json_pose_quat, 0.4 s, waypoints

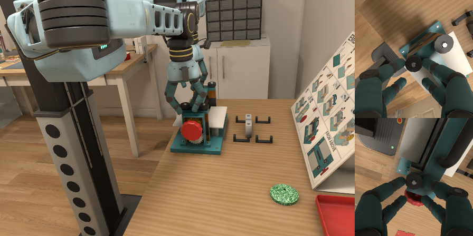R 373 -106 943, -1 0 -100, 93 38 -1, 26, tips 18 -21 131, 19 21 132, -19 21 131, -19 -21 131. L 356 67 943, 0 0 -100, 80 -60 0, 26, tips 19 20 131, 19 -21 132, -19 -21 131, -19 22 131. Base. Camera 546 -757 1257, -26 85 -46, 96 24 -10
{"right": {"position": [0.373, -0.106, 0.943], "rotation": [0.002, -0.558, -0.830, 0.004], "gripper": 0.026, "thumb": [0.018, -0.021, 0.131], "index": [0.019, 0.021, 0.132], "middle": [-0.019, 0.021, 0.131], "ring": [-0.019, -0.021, 0.131]}, "left": {"position": [0.356, 0.067, 0.943], "rotation": [0.000, 0.894, 0.449, -0.002], "gripper": 0.026, "thumb": [0.019, 0.020, 0.131], "index": [0.019, -0.021, 0.132], "middle": [-0.019, -0.021, 0.131], "ring": [-0.019, 0.022, 0.131]}, "base": [0.000, 0.000, 0.000]}

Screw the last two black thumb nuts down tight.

{"right": {"position": [0.365, -0.107, 0.943], "rotation": [0.002, -0.726, -0.688, 0.004], "gripper": 0.006, "thumb": [0.018, -0.006, 0.125], "index": [0.019, -0.002, 0.121], "middle": [-0.019, -0.001, 0.122], "ring": [-0.019, 0.002, 0.122]}, "left": {"position": [0.351, 0.073, 0.943], "rotation": [0.000, 0.970, 0.242, -0.002], "gripper": 0.007, "thumb": [0.019, 0.007, 0.125], "index": [0.019, 0.001, 0.123], "middle": [-0.019, 0.000, 0.123], "ring": [-0.019, 0.002, 0.124]}}
